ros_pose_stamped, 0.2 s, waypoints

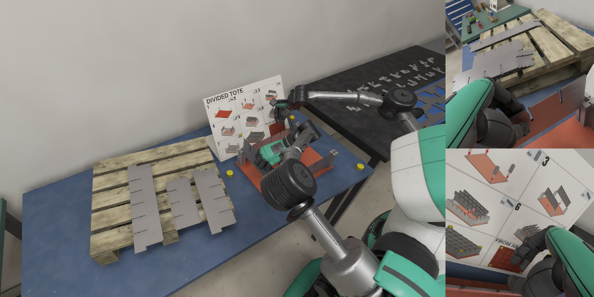R 658 -260 139, -5 2 -100, 85 -52 -5, 14, tips 15 33 124, 24 61 125, 6 61 125, -10 40 66, -22 39 59. L 559 -4 150, 32 -4 -95, -34 -94 -8, 0, tips 15 -40 124, 21 -54 126, 4 -53 124, -12 -50 122, -28 -50 109. Base. Camera 216 527 858, 50 -48 -72, -69 -72 -1
right_pose: {position: {x: 0.6583, y: -0.2599, z: 0.1392}, orientation: {x: -0.873, y: -0.488, z: 0.017, w: 0.022}}
right_gripper: {position: 0.0136}
right_thumb: {thumb_x: 0.0150, thumb_y: 0.0327, thumb_z: 0.1244}
right_index: {index_x: 0.0239, index_y: 0.0613, index_z: 0.1254}
right_middle: {middle_x: 0.0064, middle_y: 0.0612, middle_z: 0.1252}
right_ring: {ring_x: -0.0097, ring_y: 0.0399, ring_z: 0.0664}
right_little: {little_x: -0.0216, little_y: 0.0394, little_z: 0.0593}
left_pose: {position: {x: 0.5588, y: -0.0036, z: 0.1498}, orientation: {x: -0.970, y: 0.176, z: -0.164, w: 0.012}}
left_gripper: {position: 0.0000}
left_thumb: {thumb_x: 0.0148, thumb_y: -0.0397, thumb_z: 0.1240}
left_index: {index_x: 0.0213, index_y: -0.0542, index_z: 0.1258}
left_middle: {middle_x: 0.0038, middle_y: -0.0528, middle_z: 0.1243}
left_ring: {ring_x: -0.0124, ring_y: -0.0501, ring_z: 0.1220}
left_little: {little_x: -0.0278, little_y: -0.0504, little_z: 0.1095}
base: {forward: 0.0000, left: 0.0000, turn_left: 0.000}

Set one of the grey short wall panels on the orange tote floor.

right_pose: {position: {x: 0.6582, y: -0.2600, z: 0.1391}, orientation: {x: -0.873, y: -0.488, z: 0.017, w: 0.022}}
right_thumb: {thumb_x: 0.0149, thumb_y: 0.0327, thumb_z: 0.1244}
right_middle: {middle_x: 0.0064, middle_y: 0.0605, middle_z: 0.1251}
right_ring: {ring_x: -0.0097, ring_y: 0.0399, ring_z: 0.0666}
right_little: {little_x: -0.0214, little_y: 0.0389, little_z: 0.0593}
left_pose: {position: {x: 0.5591, y: -0.0037, z: 0.1393}, orientation: {x: -0.970, y: 0.176, z: -0.164, w: 0.012}}
left_thumb: {thumb_x: 0.0147, thumb_y: -0.0504, thumb_z: 0.1205}
left_index: {index_x: 0.0208, index_y: -0.0478, index_z: 0.1236}
left_middle: {middle_x: 0.0039, middle_y: -0.0514, middle_z: 0.1242}
left_ring: {ring_x: -0.0119, ring_y: -0.0486, ring_z: 0.1215}
left_little: {little_x: -0.0279, little_y: -0.0510, little_z: 0.1094}
base: {forward: -0.0002, left: 0.0000, turn_left: 0.000}
